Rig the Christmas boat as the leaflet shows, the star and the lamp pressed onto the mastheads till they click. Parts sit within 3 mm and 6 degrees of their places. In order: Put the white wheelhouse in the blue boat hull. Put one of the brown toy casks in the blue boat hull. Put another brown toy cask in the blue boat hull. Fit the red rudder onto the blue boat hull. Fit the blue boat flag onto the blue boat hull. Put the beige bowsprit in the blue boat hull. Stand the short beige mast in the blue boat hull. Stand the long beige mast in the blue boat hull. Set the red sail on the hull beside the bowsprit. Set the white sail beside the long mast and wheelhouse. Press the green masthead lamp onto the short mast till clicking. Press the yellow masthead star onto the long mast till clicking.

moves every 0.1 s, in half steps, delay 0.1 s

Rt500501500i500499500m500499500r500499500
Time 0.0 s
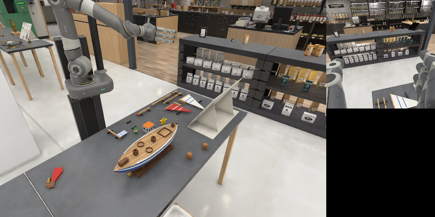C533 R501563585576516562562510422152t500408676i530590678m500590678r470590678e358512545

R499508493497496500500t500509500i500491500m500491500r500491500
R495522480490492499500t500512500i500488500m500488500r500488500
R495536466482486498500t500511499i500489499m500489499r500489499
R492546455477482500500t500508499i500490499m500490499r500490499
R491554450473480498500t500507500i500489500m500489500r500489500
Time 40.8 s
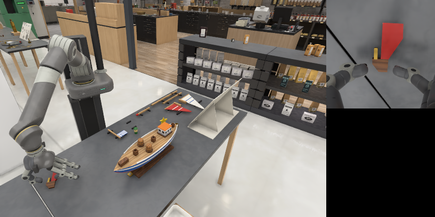C533 R371690387499600500595501530048t500463658i530623658m500534660r470620661e387560464

R499524501
R500522500r500505496
Rr500505496
R500504500
Rt500503500i500502498m500496500
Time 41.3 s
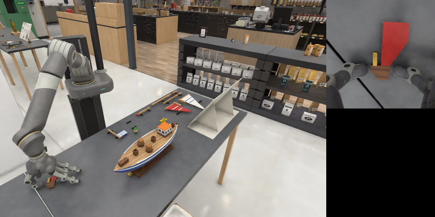C533 R371696387500600500595500530047t500463658i530623659m500534660r470622660e387564462

Rt500504500m500495500
hold
Rm500495500
Rt500506500m500495501
hold
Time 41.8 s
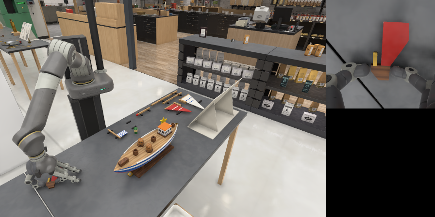C533 R371696387500600500595500530039t500467658i530622659m500529660r470625657e387564462

Rm500495500
Rt500500499i500502498m500497499
Rt500503498i500499500m500491496r500496503
Rt500507496i500496504m500486493r500493506
Rt500509496i500493506m500485493r500493506
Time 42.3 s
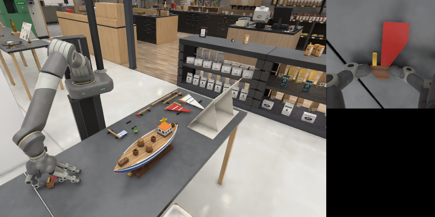C533 R371696387500600500595500530032t500470658i530620661m500525660r470623659e387564462

Rt500508497i500492506m500488495r500492506
Rt500505499m500492498r500492506
Ri500495503m500493498r500492506
Rt500505498i500495503r500492505
R497502500i500494504
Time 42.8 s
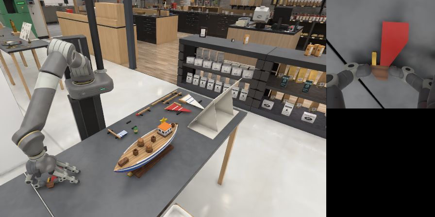C533 R371695387500600500595500530030t500470658i530616664m500524659r470615665e386563462

R497492500i500492505r500494504
R499480501499500501500t500507497i500492505m500492497r500493505
R508464506497500500500
R523452514494498497500t500508497i500496502m500490497r500495503
R545456534489496494500e514440545
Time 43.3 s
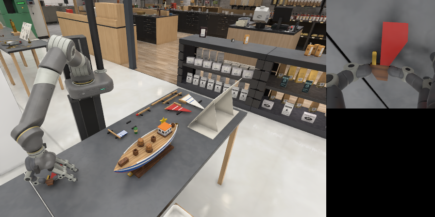C533 R372690388501600498595499531030t500470658i530607670m500524659r470607670e386560464

R566468550483494489500t500509496i500496502m500488496e511430557
R579476557479492487500i500496502r500497502
R582480560479492487500t500510495i500496503m500487494r500496502
R582482560480492486500i500496503m500486494r500495502
R579484557480492486500t500511495i500496502m500485494
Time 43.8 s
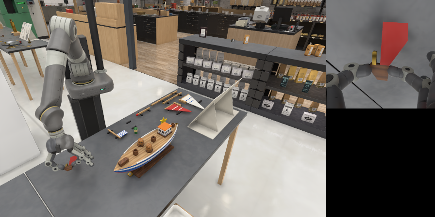C533 R392682402513597481593495537030t500471658i530602673m500524660r470602673e386541479

R569488553482492487500i500495502r500496502
R559488546485494487500e453474521
R555490539486494489500i500497501m500485493r500496502
R548492534489494491500
R539492531490496490500
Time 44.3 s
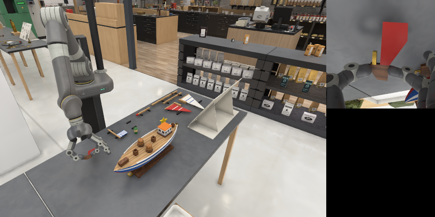C533 R410679415524591467590492544030t500471659i530596675m500524660r470597675e375532486

R539492529490496490500
R545490531489496491500e428514487
R562488543485494487500e436518484
R576486554480492486500e441528474
R582484557479492484500e455536466
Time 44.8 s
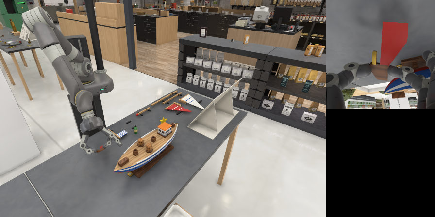C533 R425676425533584457587490549030t500471659i530595675m500524660r470595676e357534484

R582486557477492483500
R586486556477490483500
R587488554479490484500e514550449
R589492547479492484500e532558444
R590494540479492484500e550562445
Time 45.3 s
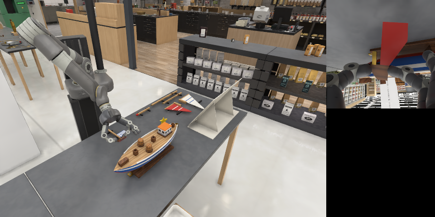C533 R448671440548568445581489557030t500471659i530595675m500524660r470595676e354544473

R590494546479492487500e564562451
R586492553479492487500e572562457
R579490560477492486500e578564462
R573486566477492486500e582566469
R567482571477492486500e585566478
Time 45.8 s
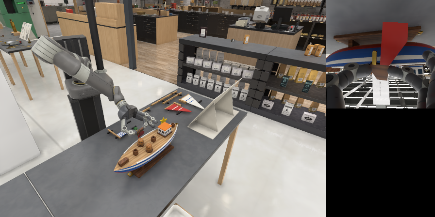C533 R472668454560549437575491565030t500471659i530595675m500524660r470595676e372561461

R566480573476492484500e591568486
R572482567476492484500e591572492
R580486559477492486500e591574501
R582488554477492486500e589572508
R583488553479492484500e586568516
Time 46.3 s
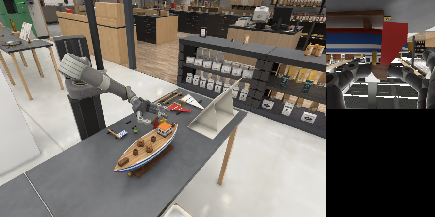C533 R493662473570526434569495572030t500471659i530595675m500524660r470595676e396579458

R587488546479492484500e580558525
R589490533479492487500e573542529
R583492508486494491500
R574494484492496494500
R554498472
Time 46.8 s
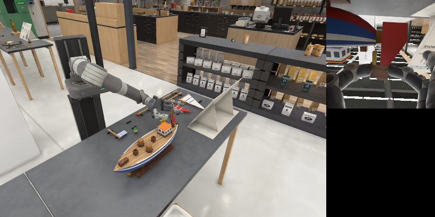C533 R517659481576506435565500576030t500471659i530595675m500524660r470595676e417592465

R533498473
R514498483
hold
R499500499
hold
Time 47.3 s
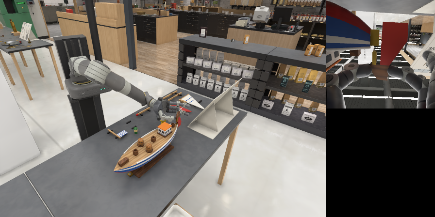C533 R524659476576505436564501577030t500471659i530595675m500524660r470595676e421589468

hold
R500500500500502500500
R501502499500508500500
R503504500500516500500e511538500
R504504499499520499500
